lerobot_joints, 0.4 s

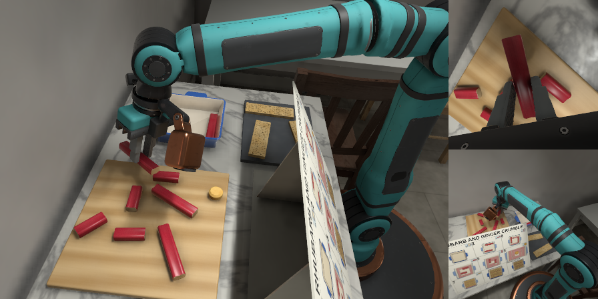R joints -17 1 98 4 69 -130, 679 202 94, 19 13 -97, -54 -81 -21, 23. Base. Camera 466 681 606, 5 -72 -69, -99 -15 7
{"j1.pos": -16.8, "j2.pos": 0.5, "j3.pos": 98.3, "j4.pos": 4.2, "j5.pos": 68.6, "j6.pos": -130.2, "grip.pos": 21, "forward.pos": 0.0, "left.pos": 0.0, "turn_left.pos": 0.0}

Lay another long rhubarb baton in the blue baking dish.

{"j1.pos": -11.0, "j2.pos": -3.5, "j3.pos": 103.1, "j4.pos": 3.0, "j5.pos": 62.7, "j6.pos": -116.4, "grip.pos": 15, "forward.pos": 0.1, "left.pos": -0.1, "turn_left.pos": 0.0}
